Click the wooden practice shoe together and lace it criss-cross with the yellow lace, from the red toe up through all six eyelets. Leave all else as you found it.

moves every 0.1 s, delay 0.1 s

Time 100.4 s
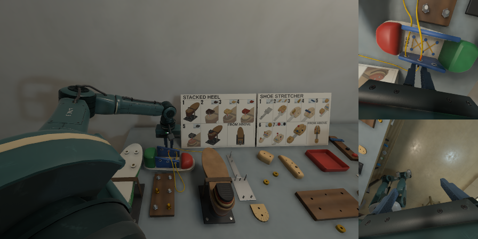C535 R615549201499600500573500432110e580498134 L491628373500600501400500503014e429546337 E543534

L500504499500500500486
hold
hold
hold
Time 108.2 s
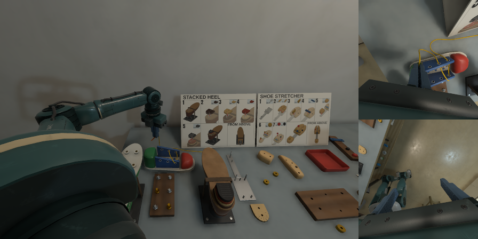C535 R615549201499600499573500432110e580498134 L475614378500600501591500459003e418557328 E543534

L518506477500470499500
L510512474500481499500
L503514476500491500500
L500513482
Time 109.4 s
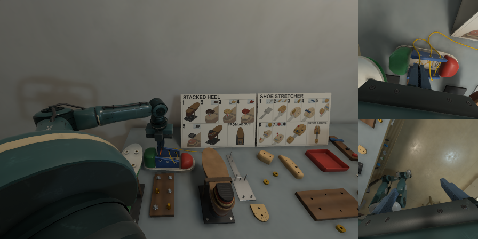C535 R615549201499600500573500432110e580498134 L482620364500600501600500497003e416558327 E543534

hold
hold
hold
hold
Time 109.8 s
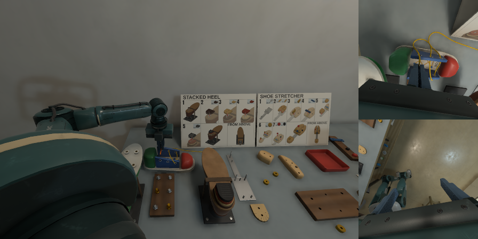C535 R615549201499600500573500432110e580498134 L482620364500600501600500497003e416558327 E543534

L499506500500498499500
L498512500500497499500
L498514500500498499500
L499513499
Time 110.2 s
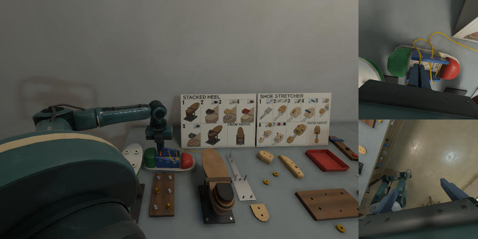C535 R615549201499600500573500432110e580498134 L481624364501600500600499500003e416558326 E543534

L500508497
L501503496
L500501492
L499501488
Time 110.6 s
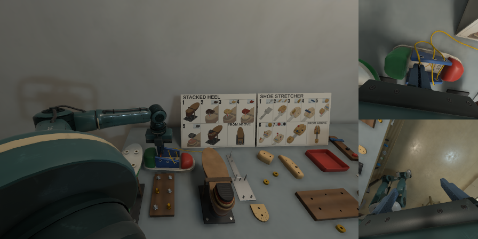C535 R615549201499600500573500432110e580498134 L482626363502600501600498500003e416558326 E543534

L499501487
L500500489
L500501492
L500501495500500500511
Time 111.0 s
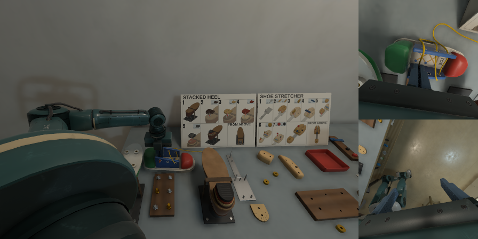C535 R615549201499600500573500432110e580498134 L481626357502600501600498500003e414556325 E543534

hold
hold
hold
L500499500
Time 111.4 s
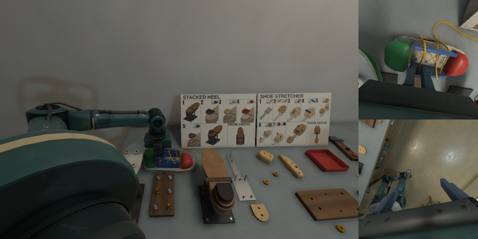C535 R615549201499600500573500432110e580498134 L481627357502600501600498500014e414555325 E543534

L500494501
L501488502
L501483501
L500481500
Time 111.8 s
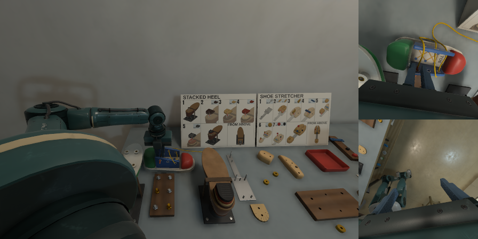C535 R615549201499600500573500432110e580498134 L481623357502600501600498500014e413554325 E543534

L499486495
L500492488
L500496484
L500500483
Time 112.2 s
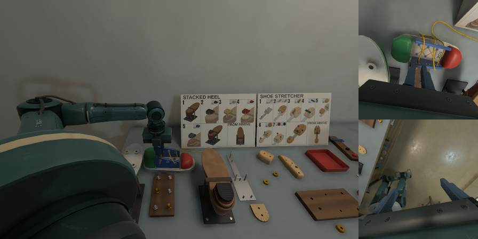C535 R615549201499600500573500432110e580498134 L481618353502600501600498500014e412549325 E543534

L500503486
L500505491
L500504496
L500501498
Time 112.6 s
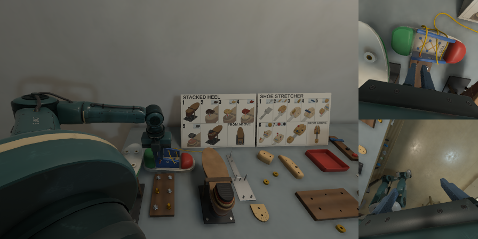C535 R615549201499600500573500432110e580498134 L481619348502600501600498500014e411547324 E543534

hold
hold
L499510501
L499520502500501500500
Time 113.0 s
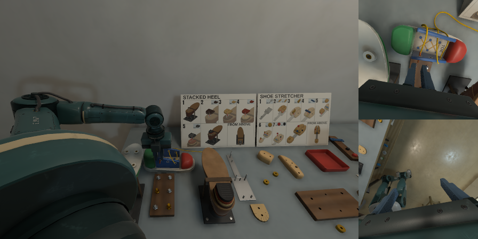C535 R615549201499600500573500432110e580498134 L481619348502600501600498500014e411547324 E543534

L500522502
L500518501
L500511500
hold
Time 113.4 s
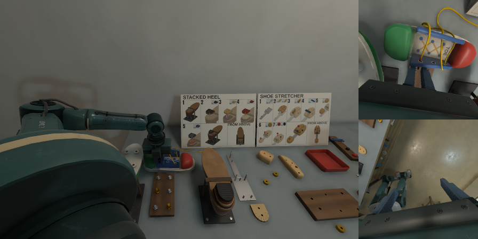C535 R615549201499600500573500432110e580498134 L481628349502600501600498499014e412552324 E543534

L500500500
L500500500500500500486
hold
hold
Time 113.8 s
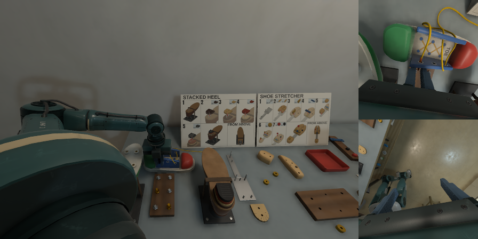C535 R615549201499600500573500432110e580498134 L481628349502600501600498499004e412552324 E543534

hold
L500500499
L500499496
L500499491
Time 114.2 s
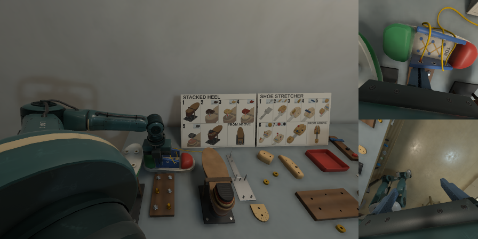C535 R615549201499600500573500432110e580498134 L481628349502600501600498499003e412552324 E543534

L500499485
L501500477
L504503463500498500500
L508505453500497500500
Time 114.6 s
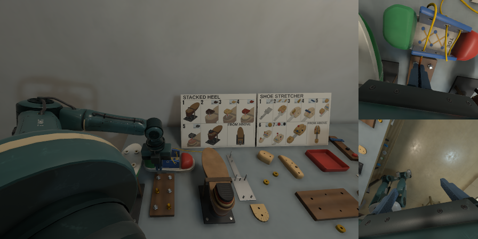C535 R615549201499600500573500432110e580498134 L482628340501600501600499499003e411550324 E543534

L510507449499497500500
L510508450499497500500
L508509455
L506510460500499500500
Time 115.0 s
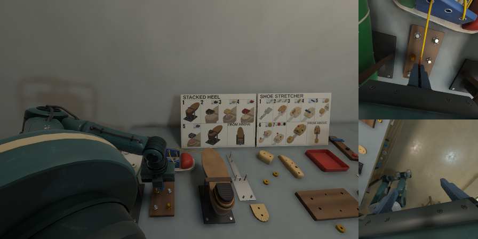C535 R615549201499600500573500432110e580498134 L486631319501600501600499504003e412556324 E543534

L504509468
L503507476
L502503487
L501501495499500500512
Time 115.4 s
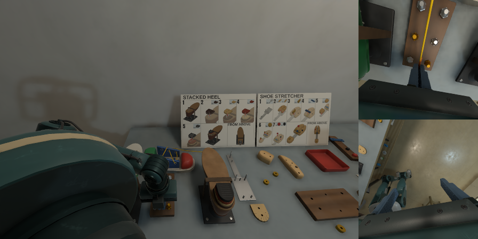C535 R615549201499600500573500432110e580498134 L487635306502600501600498505003e414567322 E543534

hold
L500500501500500500500
hold
hold
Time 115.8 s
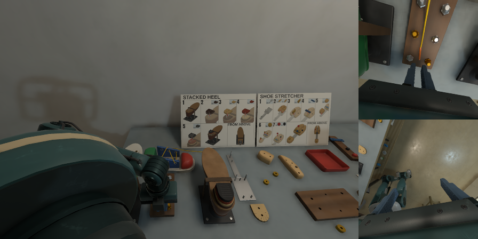C535 R615549201499600500573500432110e580498134 L487635306502600500600498505015e414567322 E543534

hold
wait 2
L501491504500498500500
L503481510500496500506
L506469518500494500500
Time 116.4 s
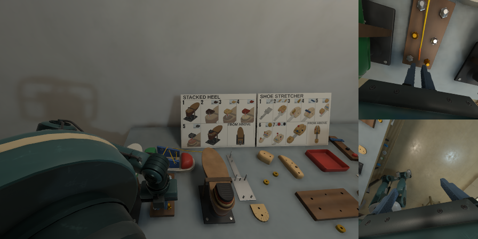C535 R615549201499600500573500432110e580498134 L488632307501600500600498507015e414566322 E543534

L510463526500490500500
L515469536500485500500
L519480545500480500500
L521488549500477500500
